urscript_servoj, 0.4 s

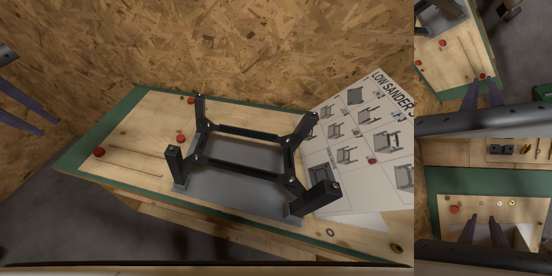R joints 122 69 -126 53 -78 92 92, 436 -644 176, 0 1 -100, -93 37 1, 33. L joints 134 75 -102 124 -75 104 -69, 367 339 285, 23 7 -97, -86 47 -17, 22. Torso joints 354. Base. Head 0 50. Camera 147 0 503, 64 0 -77, 0 -100 0
servoj([2.1328, 1.2129, -2.2009, 0.9226, -1.3560, 1.6125, 1.6040]) # right
rq_move(189) # right
servoj([2.3441, 1.3057, -1.7732, 2.1680, -1.3169, 1.8068, -1.1982]) # left
rq_move(211) # left
set_torso([0.354])
set_base([0.000, 0.000, 0.0000])
set_head([0.0011, 0.8736])

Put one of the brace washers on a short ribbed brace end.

servoj([1.8574, 1.2085, -2.1925, 0.8625, -1.2615, 1.3690, 1.6749]) # right
servoj([2.3444, 1.3067, -1.7733, 2.1687, -1.3170, 1.8072, -1.1982]) # left
set_base([0.000, 0.000, -0.0002])
